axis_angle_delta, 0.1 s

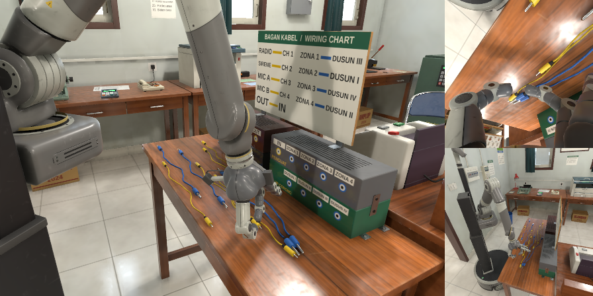R 242 -445 50, 12 -21 -97, 99 3 12, 22, tips 0 -24 158, 30 125 157, 0 21 160, -30 124 158. Base. Camera -349 -600 494, 86 36 -37, 39 -92 0

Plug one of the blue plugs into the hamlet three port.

position: 0.6 -1.1 -0.1; rotation: 0.06 0.03 -1.00 14.5; gripper: 2.0; thumb: 0.0 0.0 0.0; index: 0.0 0.0 0.0; middle: 0.0 0.0 0.0; ring: 0.0 0.1 -0.1
base: 0.0 0.0 0.0
